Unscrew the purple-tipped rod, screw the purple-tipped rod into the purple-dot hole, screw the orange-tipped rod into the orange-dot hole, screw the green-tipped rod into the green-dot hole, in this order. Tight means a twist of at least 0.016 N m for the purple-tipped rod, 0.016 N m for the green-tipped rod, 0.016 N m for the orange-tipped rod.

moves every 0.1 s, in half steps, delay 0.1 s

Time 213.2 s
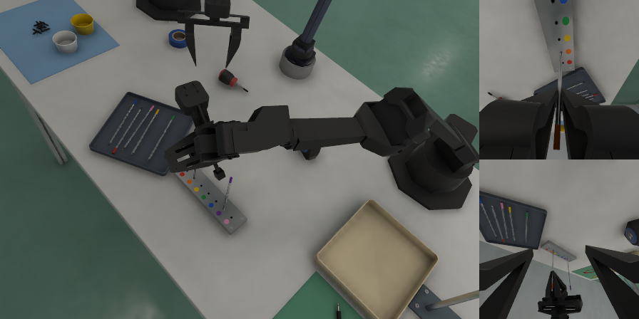C557 R500641396502586450600499504066 L497651345475587542415501447004

L496378499499426522500
L495382496499394522500
L495392494499372522500
L496404492499364522500
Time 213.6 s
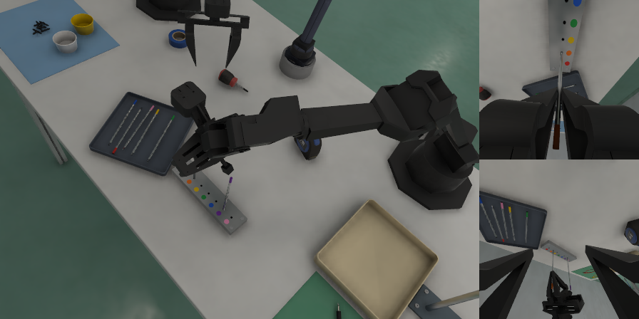C557 R500641396502586450600499504066 L496651344464587533436503423004

L498426493500366517500
L500470497501374508500
L497502498499374502500
L492514494496372499500
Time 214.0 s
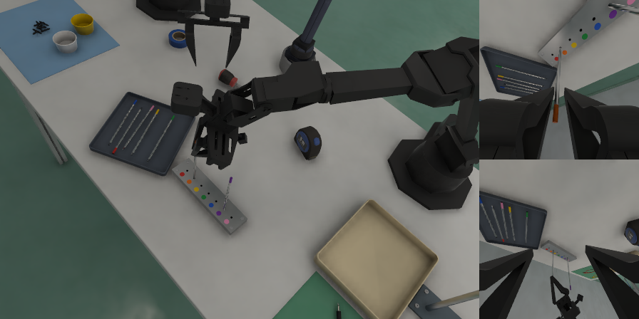C557 R500641396502586450600499504066 L496647342450587498508503400013

L492520494495368496500
L496514492494368498500
L504482495495386504500
L508458499494414508500
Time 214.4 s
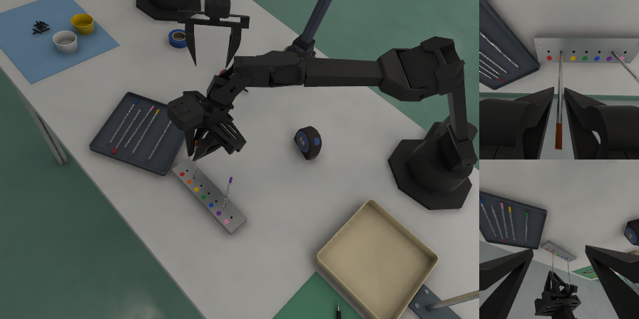C557 R500641396502586450600499504066 L495652341469588463578501438013

L507454500496448509500
hold
hold
hold
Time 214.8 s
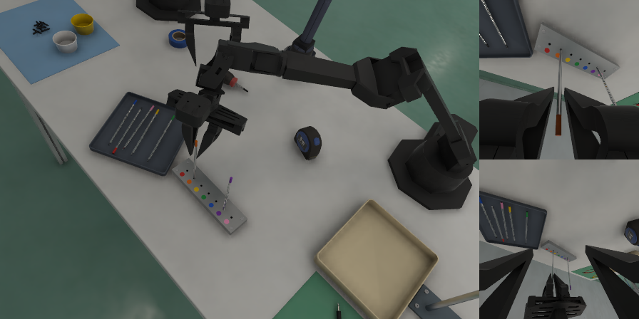C557 R500641396502586450600499504066 L497648341480587454593502463013

L497458498500514507487
L495442496500534510500
L494434498499564512500
L493428500499590514500
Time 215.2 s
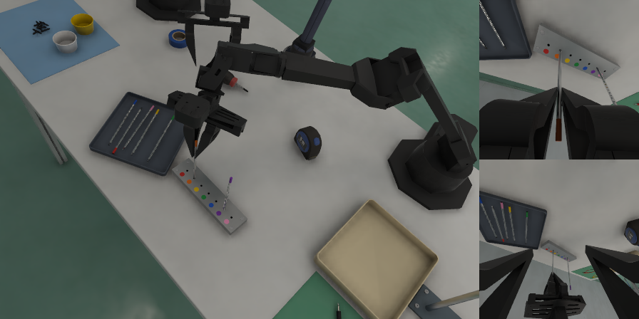C557 R500641396502586450600499504066 L496650341477587456589500454004

L494428501498608516500
L494428501495614516500
L496428502495614516500
L496432502495612516500
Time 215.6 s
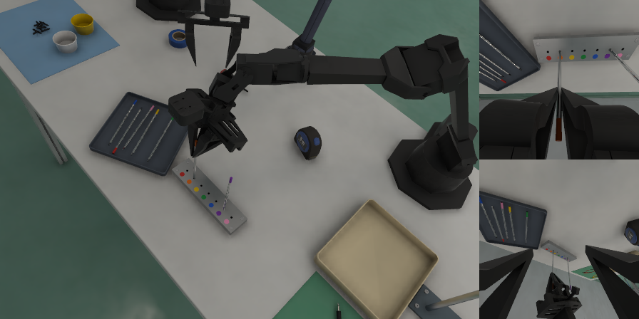C557 R500641396502586450600499504066 L496649342457587476549500413003

L494446501498610513500
L492462501500610510500
L492466501501612508500
L492466501501614508500
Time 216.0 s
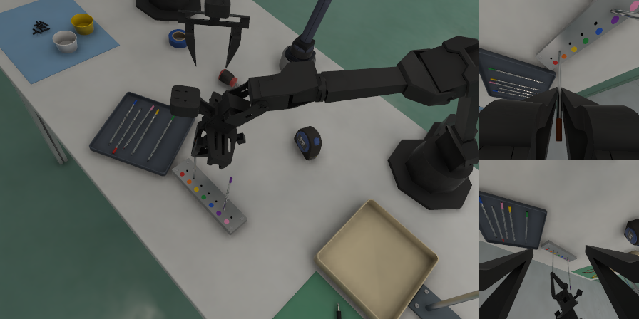C557 R500641396502586450600499504066 L496650343451587505488499401003

L494464501503614510500
L496464502503610510500
L499464502503594510500
L499464502503572510500
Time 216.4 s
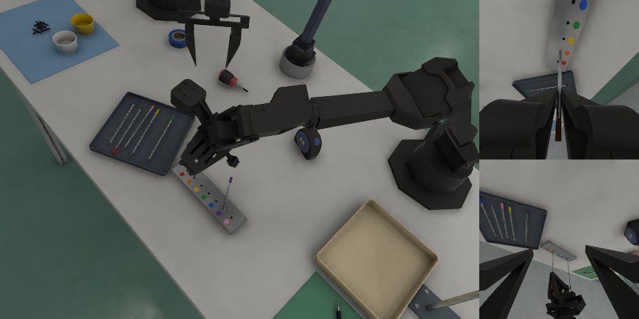C557 R500641396502586450600499504066 L496650344462587531437500423003

L498464499503544510500
hold
hold
L497426500499486514510
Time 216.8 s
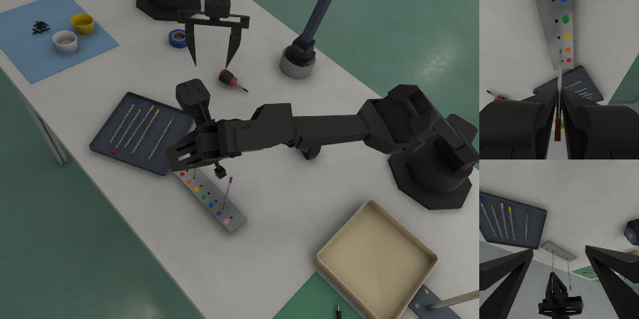C557 R500641396502586450600499504066 L496650345473586543415500447003

L499396504497464518509
L496388502497426520500
L496394502498394519500
L497428498501374516500
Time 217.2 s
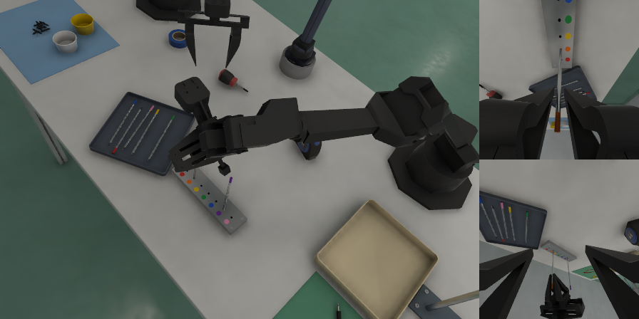C557 R500641396502586450600499504066 L496645344463586535430499428012

L499458494504366511500
L499474494503368510500
L498482496502372507500
L496496495499374504500
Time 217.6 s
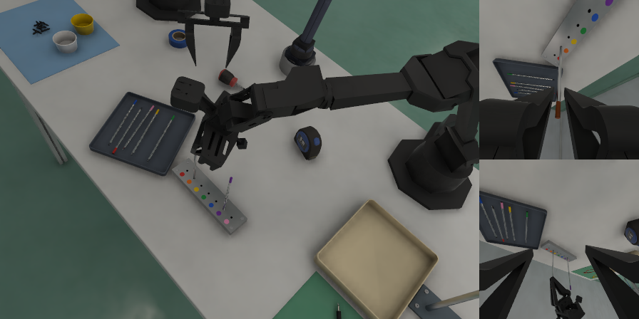C557 R500641396502586450600499504066 L496646343450586507489502401012

L495510494496374499500
L496516492494368498500
L499514492494368498500
L500484493495386504500
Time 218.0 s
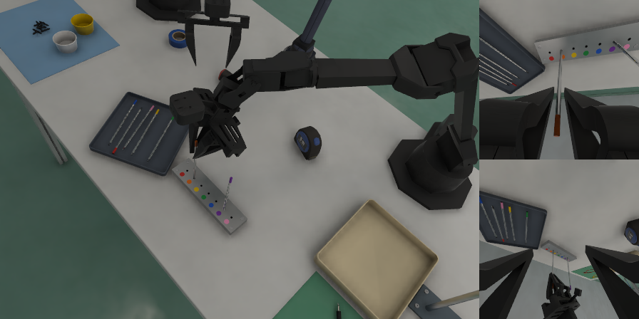C557 R500641396503586450600499504066 L496651342463588470566502425012

L504458495494414508500
L504454495496448509500
hold
hold
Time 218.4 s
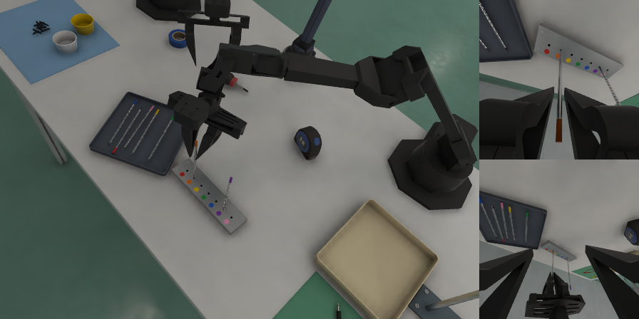C557 R500641396503586450600499504066 L496649341479587455592502460012

L496478499499496504500
L497480500
L497478500499500504487
L496460499500514507500
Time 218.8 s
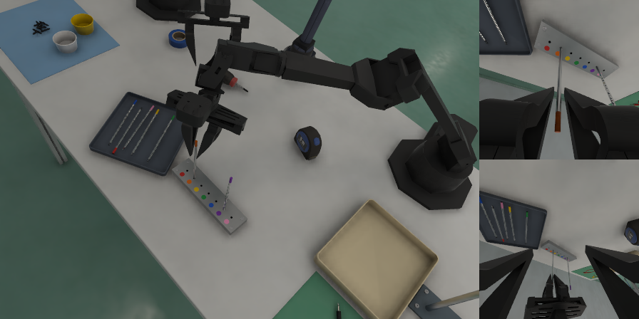C557 R500641396503586450600499504066 L497648341480586454593502464012

L494442498500532510500
L493438500500564510500
L493438502499590512500
L494438505498606513500
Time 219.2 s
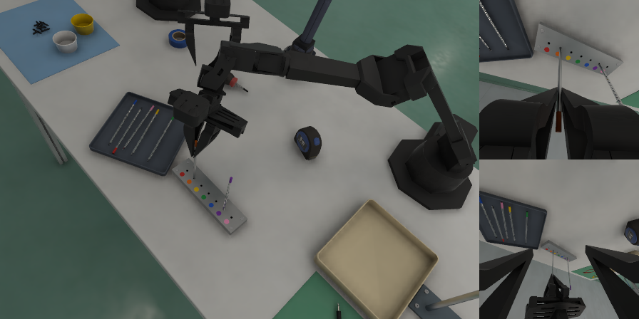C557 R500641396503586450600499504066 L496648341472587459584500445003

L494438505496614515500
L496438505496614515500
L498442506496612515500
L498456506499610512500
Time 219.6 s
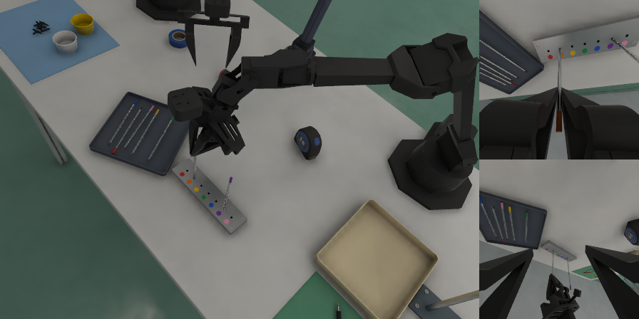C557 R500641396503586450600499504066 L495648342455587479542500409003

L498472506500610507500
L498476506501612506500
L499476504502614504500
L499476504504616505500
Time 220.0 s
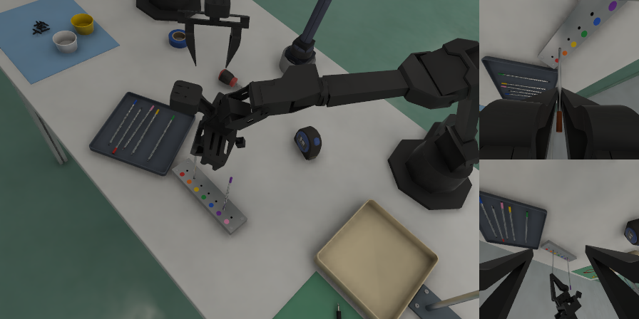C557 R500641396503586450600499504066 L495648344452587512473498404003

L500476503504612505500
L502474501502594507500
L501476498502572507500
L500476497501544506500
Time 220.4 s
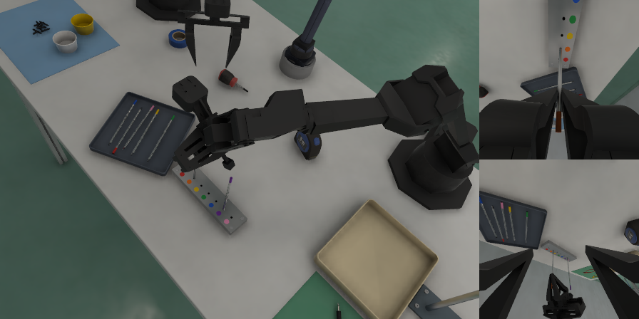C557 R500641396503586450600499504066 L496648345467586538424500435003

hold
hold
hold
L495438496498484513510
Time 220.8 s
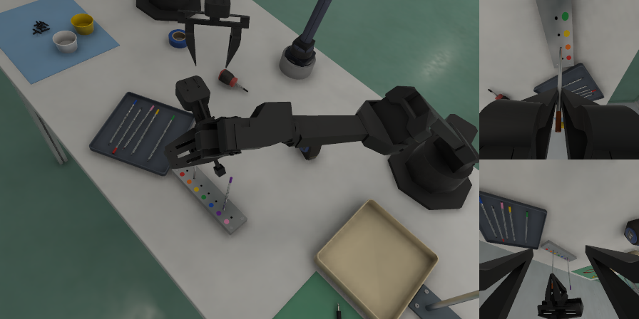C557 R500641396503586450600499504066 L496648345473586543415500447003

L494406498497464518500
L492394497497426520500
L492394497498396519500
L496426495501374516500
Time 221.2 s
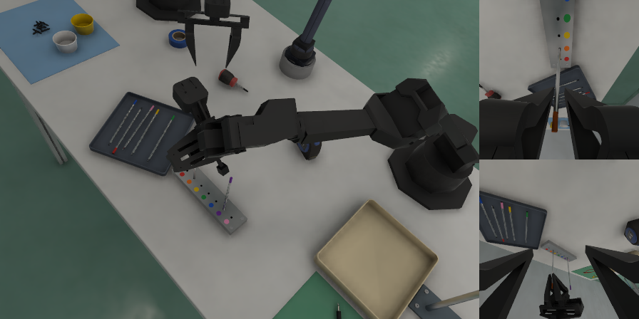C557 R500641396503586450600499504066 L495645344463586535431499428013

L499458494504366511500
L501472496503368510500
L500478497502374507500
L498494499498376503500
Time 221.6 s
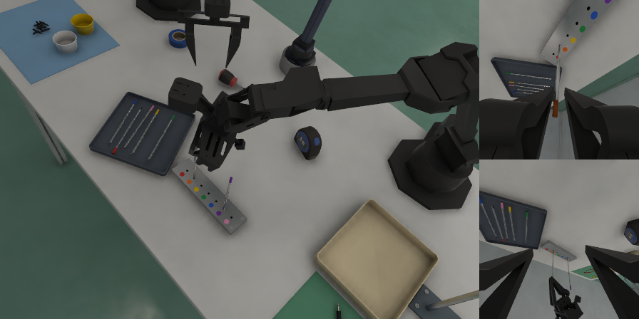C557 R500641396503586450600499504066 L495647343450587502499502400013

L497508498496372499500
L498514496494368498500
L500512493494368498500
L503482492495386504500
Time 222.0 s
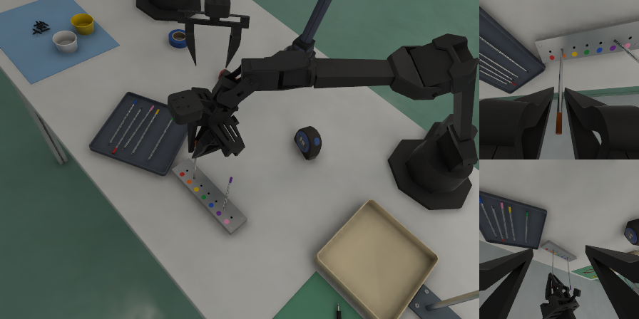C557 R500641396503586450600499504066 L495651342463588470566502425013

L506458495494414508500
L505454496496448509500
L501462498497474508500
hold
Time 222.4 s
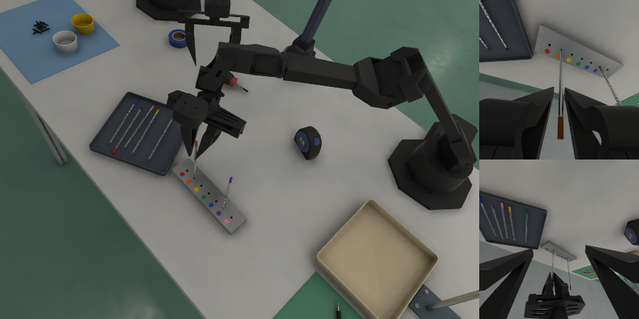C557 R500641396503586450600499504066 L496648341479587454592502462013

L498478499
hold
hold
L498462499500514507487
L497444498500534510500
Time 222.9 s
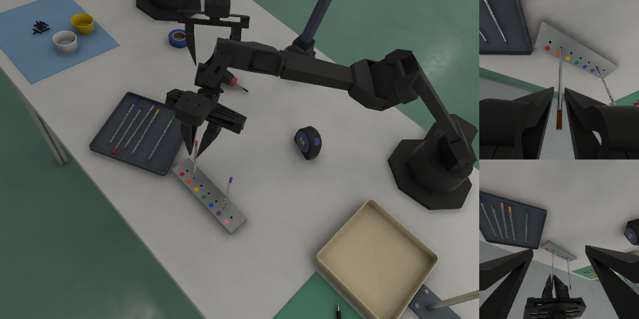C557 R500641396503586450600499504066 L496648341480586454593502464013

L496434499499566512500
L494420501498590516500
L493420502498608516500
L493420502497614518500
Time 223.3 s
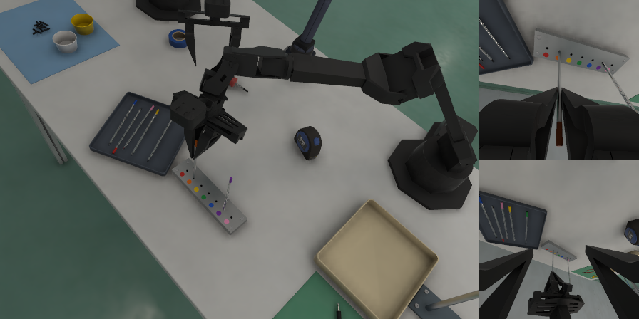C557 R500641396503586450600499504066 L496650341471587461579499439004

L495422504497614518500
L496424502498612519500
L496440502499610514500
L493456502502610511500
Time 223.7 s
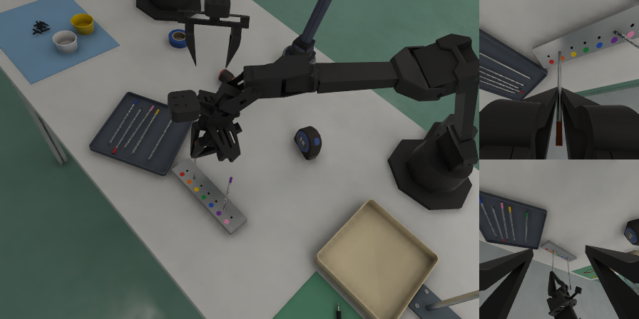C557 R500641396503586450600499504066 L495650343452587491518499402004

L493458502502610511500
L495458504503612510500
L495458504503614510500
L498458503503612510500
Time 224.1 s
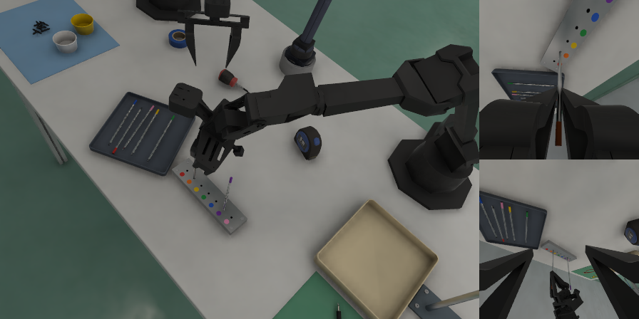C557 R500641396503586450600499504066 L496650344456587521457500410004

L499458502503594510500
L500458500503570510500
L498458499503542510500
hold
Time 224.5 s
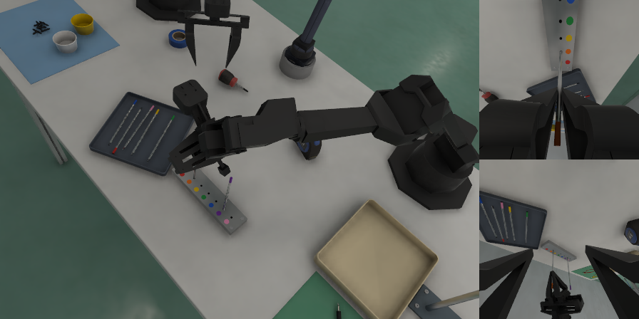C557 R500641396503586450600499504066 L496651345472587541419501442004

hold
L494420498498486516510
L491388498497464520509
L490380497497426520500
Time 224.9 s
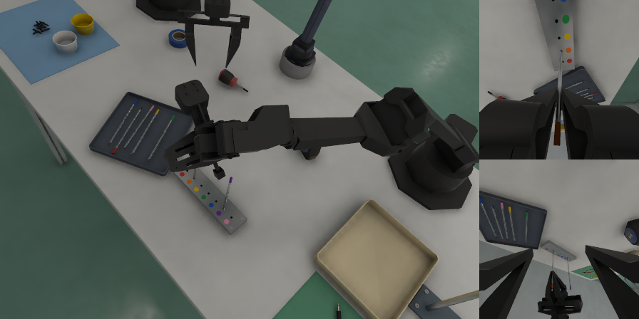C557 R500640396503586450600499504066 L496651345473587542417501444011

L494390498497396520500
L497426498501374516500
L502454494503366512500
L502472494503368510500
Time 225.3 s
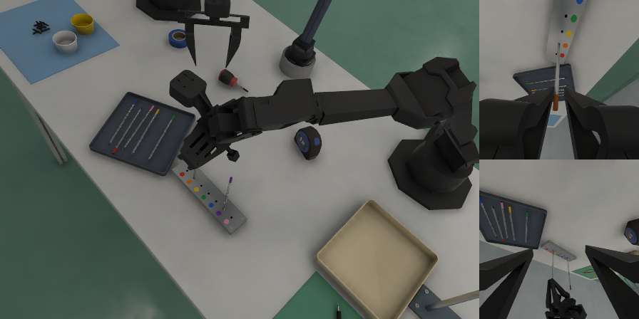C557 R500640396503586450600499504066 L495644344455586524452499412013

L502482497502374507500
L498500496499374504500
L495514494497372500500
L494516491494368498500
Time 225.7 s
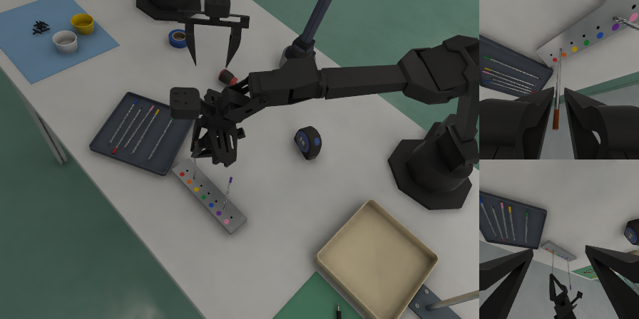C557 R500640396503586450600499504066 L495648342452587486534503406013

L499512492494368498500
L501482496493388502500
L504458498494414508500
L503456500496448509500
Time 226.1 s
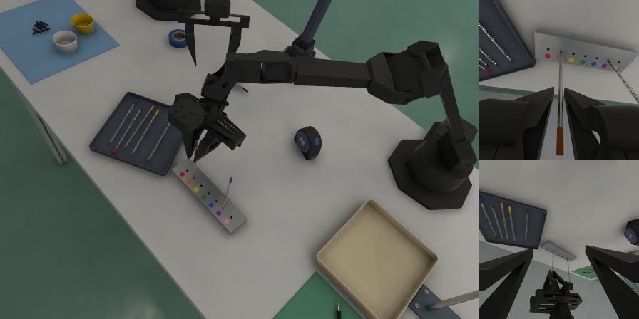C557 R500640396503586450600499504066 L495652341472588460583501444013

L502464501497472508500
hold
hold
L496460499500514507487
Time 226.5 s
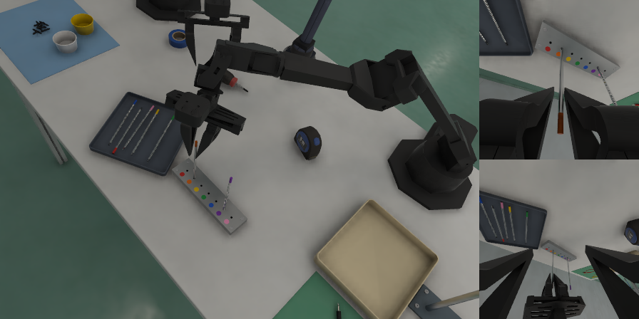C557 R500640396503586450600499504066 L496649341480586453593502464013

L496442499500534510500
L496434499499566512500
L492424504501590516500
L494426505498608516500
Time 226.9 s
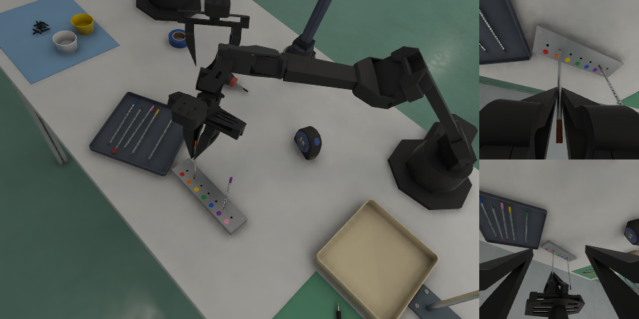C557 R500640396503586450600499504066 L496650341476587457587499451004

L495426506497614518500
L496424505497614518500
L499428504498612516500
L498442506500610513500
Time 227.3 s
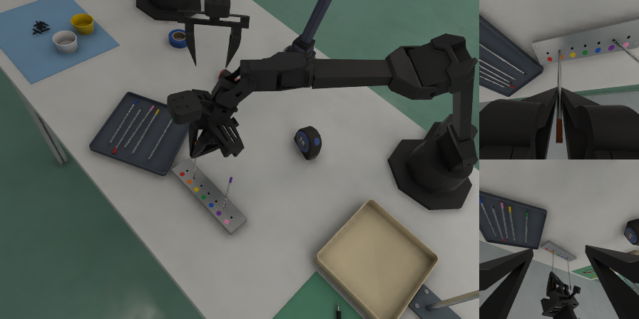C557 R500640396503586450600499504066 L495650342456587479542499409004

L496458505500610510500
L498460506501612508500
L498460503502614507500
L499460504502614507500
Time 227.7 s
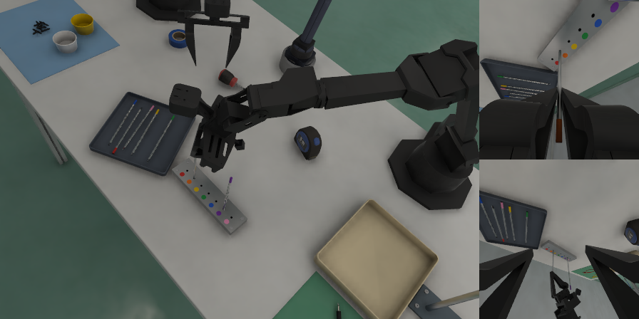C557 R500640396503586450600499504066 L495650344451587509480499402004

L500460503504612508500
L502460501504594508500
L502460501503572510500
L501460498503542510500
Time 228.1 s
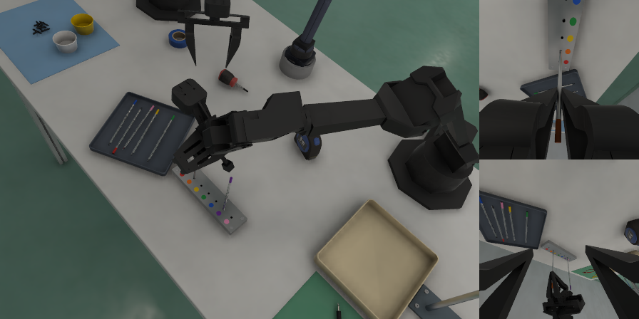C557 R500640396503586450600499504066 L496650345469587538423500436003

L500460497501522508500
hold
hold
L498422499499484514510
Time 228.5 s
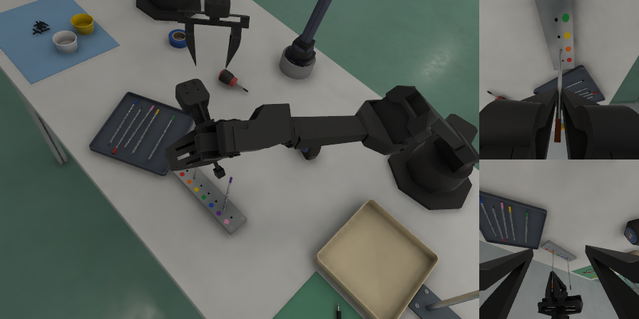C557 R500640396503586450600499504066 L496650345474586543415500447003

L497392500497462520509
L496384499497426520500
L497394498498394519500
L498428496502374514500
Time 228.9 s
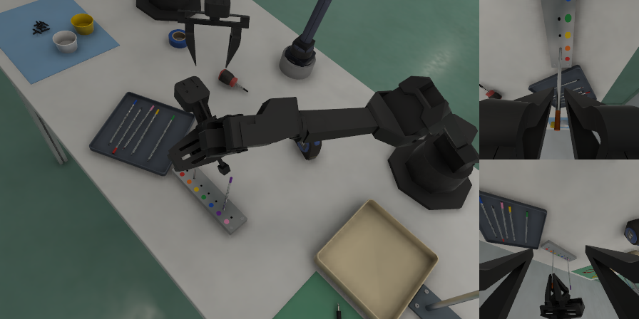C557 R500640396503586450600499504066 L496645344463586535430499428012

L501458496504366511500
L501472496503368510500
L500478497501374508500
L497494498498374503500
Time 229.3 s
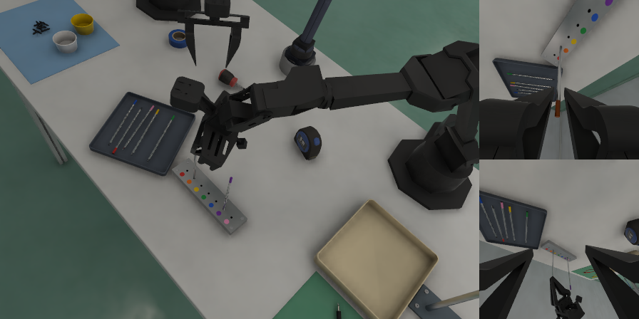C557 R500640396503586450600499504066 L496646343450586507489502401012

L495508496496372499500
L495514494495368496500
L496514492494368498500
L500484493495388504500
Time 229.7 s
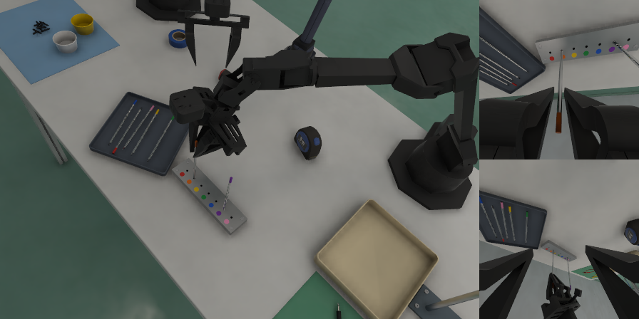C557 R500640396503586450600499504066 L496649342460588474558502419012

L501458496494414508500
L501454496496448509500
L500462497
hold
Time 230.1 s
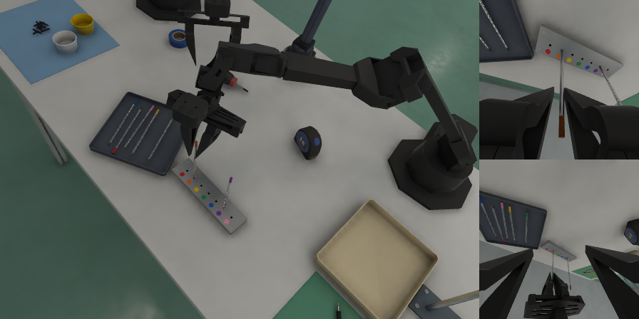C557 R500640396503586450600499504066 L496648341479587454592502461012

hold
L497458500500514507487
L496440499500532510500
L494432501499564512500
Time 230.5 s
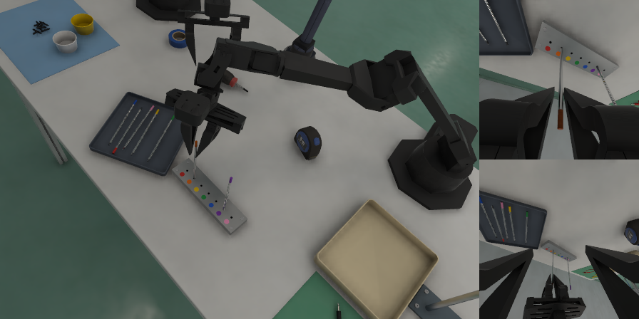C557 R500640396503586450600499504066 L496649341480586454592500461005

L494430505499590514500
L495430506498608516500
L497430508498614516500
L497432508498614516500
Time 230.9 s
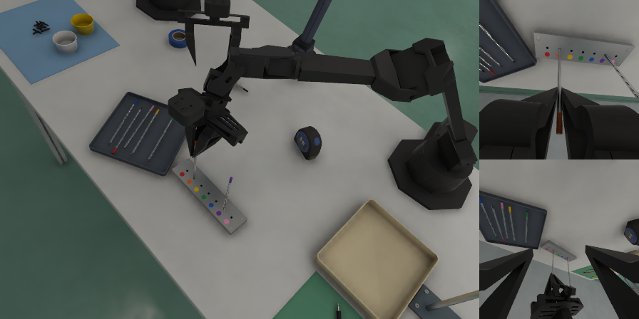C557 R500640396503586450600499504066 L496649342462587469563499422004

L498434506498612516500
L496452505500612513500
L495468504501610508500
L498470503501612508500
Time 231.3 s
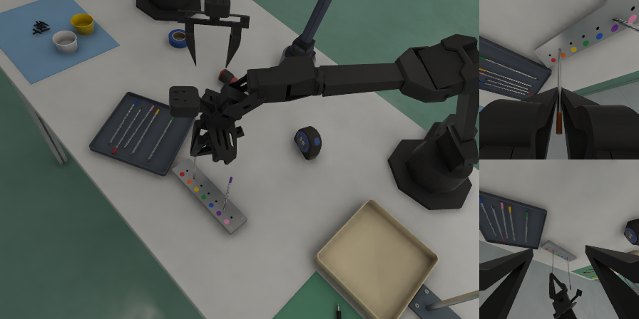C557 R500640396503586450600499504066 L495649343451587494511499401004

L498470503502612507500
L500470503502614507500
L500470503502612507500
L502470501502594507500
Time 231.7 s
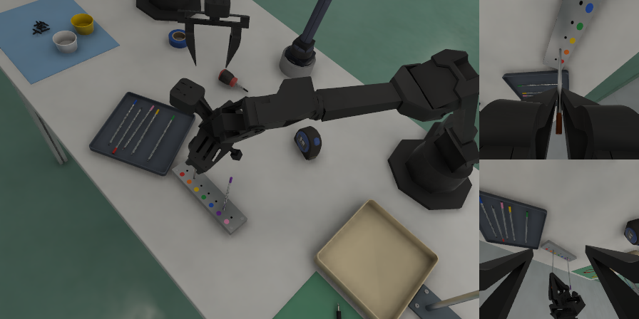C557 R500640396503586450600499504066 L495649344457587524450499413003

L503470500502572507500
L501470498502542507500
hold
L498470496501508506500
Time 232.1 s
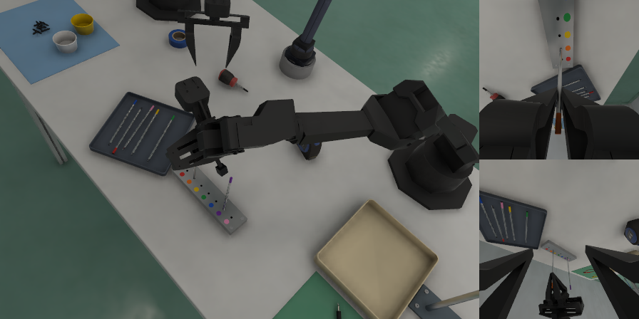C557 R500640396503586450600499504066 L496649345472586542416500445003

hold
hold
L497432498498484513510
L494402498497462518509
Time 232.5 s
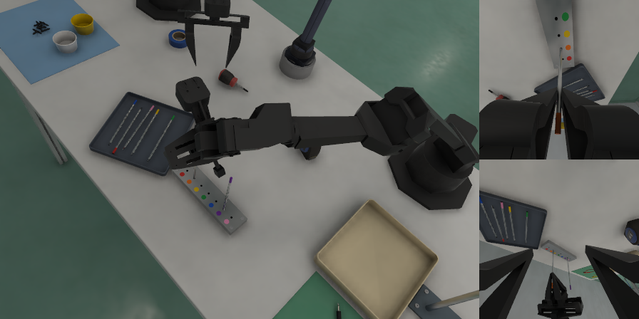C557 R500640396503586450600499504066 L496649345473586543415500447003

L494396495496426519500
L494398498498396519500
L498428499501374516500
L501458496504366511500
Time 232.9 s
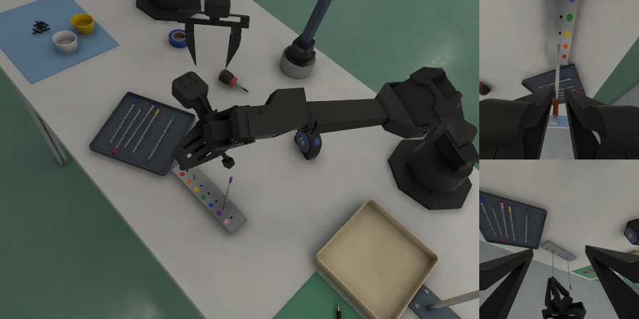C557 R500640396503586450600499504066 L495644344457586528444499417012

L501474496503368510500
L501482496502374507500
L497498498499374504500
L495512496497372500500
